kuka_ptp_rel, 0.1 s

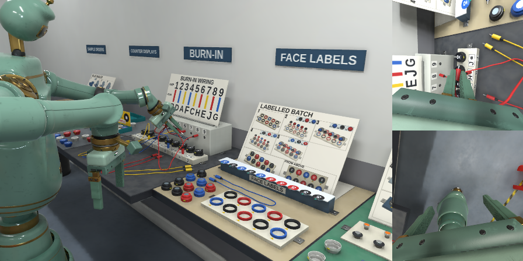R joints 60 98 -59 143 -122 98 -132, 284 -369 157, -1 0 -100, -54 -84 0, 110. L joints 74 32 -71 99 60 -94 7, 628 139 153, 68 0 -74, -73 -9 -67, 11. Torso joints 304. Base. Camera 227 -1131 528, 34 90 -28, 93 -36 -1

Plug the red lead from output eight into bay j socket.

R: PTP_REL {A1 0.00, A2 -0.03, A3 0.02, A4 0.02, A5 -0.02, A6 0.05, A7 0.02}
L: PTP_REL {A1 2.36, A2 -2.29, A3 -2.75, A4 -3.17, A5 0.59, A6 -0.93, A7 -10.15}
L: GRIP(0.0)
